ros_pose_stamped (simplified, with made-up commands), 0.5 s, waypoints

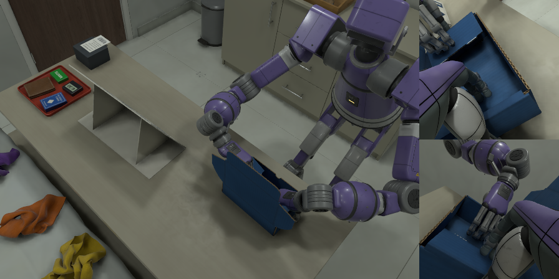R 527 -69 73, 0 39 -92, 1 92 39, 47, tips 16 -10 124, 21 52 125, 4 53 125, -12 55 122. L 506 96 22, 1 10 -99, -6 99 10, 70, tips 15 -4 125, 21 -89 125, 4 -90 125, -12 -90 122. Base. Camera 1121 340 1121, -45 -45 -77, -73 69 3
right_pose: {position: {x: 0.5267, y: -0.0685, z: 0.0729}, orientation: {x: 0.004, y: 0.981, z: 0.196, w: 0.001}}
right_gripper: {position: 0.0473}
right_thumb: {thumb_x: 0.0155, thumb_y: -0.0098, thumb_z: 0.1237}
right_index: {index_x: 0.0207, index_y: 0.0519, index_z: 0.1246}
right_middle: {middle_x: 0.0040, middle_y: 0.0532, middle_z: 0.1248}
right_ring: {ring_x: -0.0123, ring_y: 0.0546, ring_z: 0.1218}
left_pose: {position: {x: 0.5061, y: 0.0957, z: 0.0216}, orientation: {x: -0.029, y: 0.998, z: 0.052, w: 0.005}}
left_gripper: {position: 0.0705}
left_thumb: {thumb_x: 0.0153, thumb_y: -0.0039, thumb_z: 0.1245}
left_index: {index_x: 0.0211, index_y: -0.0887, index_z: 0.1253}
left_middle: {middle_x: 0.0040, middle_y: -0.0901, middle_z: 0.1251}
left_ring: {ring_x: -0.0124, ring_y: -0.0897, ring_z: 0.1219}
base: {forward: 0.0000, left: 0.0000, turn_left: 0.000}

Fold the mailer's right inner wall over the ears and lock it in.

right_pose: {position: {x: 0.5272, y: -0.0634, z: 0.0537}, orientation: {x: 0.004, y: 0.997, z: 0.078, w: 0.000}}
right_gripper: {position: 0.0496}
right_thumb: {thumb_x: 0.0161, thumb_y: -0.0086, thumb_z: 0.1238}
right_index: {index_x: 0.0207, index_y: 0.0545, index_z: 0.1254}
right_middle: {middle_x: 0.0044, middle_y: 0.0571, middle_z: 0.1257}
left_pose: {position: {x: 0.5047, y: 0.0985, z: 0.0112}, orientation: {x: -0.028, y: 0.997, z: 0.068, w: -0.001}}
left_gripper: {position: 0.0721}
left_thumb: {thumb_x: 0.0152, thumb_y: -0.0041, thumb_z: 0.1246}
left_index: {index_x: 0.0211, index_y: -0.0908, index_z: 0.1253}
left_middle: {middle_x: 0.0040, middle_y: -0.0931, middle_z: 0.1265}
left_ring: {ring_x: -0.0124, ring_y: -0.0899, ring_z: 0.1219}
base: {forward: 0.0000, left: 0.0001, turn_left: 0.000}
